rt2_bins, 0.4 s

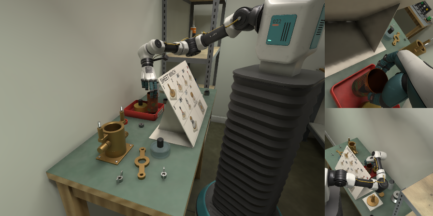R 397 -414 118, 0 1 -100, 48 88 0, 47, tips 15 15 124, 24 78 125, 6 78 125, -10 43 56, -22 42 51. Base. Camera 906 298 434, -57 -71 -41, -78 63 1

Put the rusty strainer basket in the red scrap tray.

0 128 128 119 128 128 128 168 128 128 128 128 128 128 128 128 128 128 128 128 128 128 128 128 128 128
